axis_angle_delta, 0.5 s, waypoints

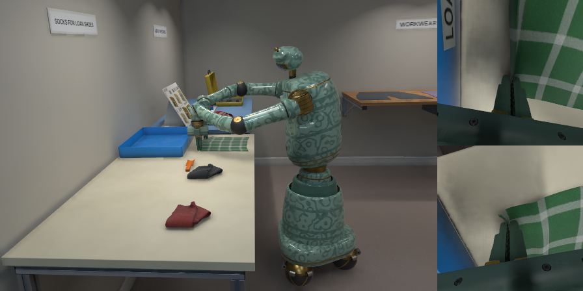R 636 -126 13, -3 0 -100, -100 2 3, 3. L 640 114 13, -3 1 -100, -100 2 3, 2. Base. Camera 334 2019 566, 10 -96 -27, -99 -9 -4

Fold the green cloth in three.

right position: -2.2 0.0 1.2; rotation: -0.29 -0.96 0.01 0.9; gripper: 0.5
left position: -2.1 0.1 1.0; rotation: 0.19 -0.98 0.00 1.0; gripper: 0.0
base: 0.0 0.0 0.0
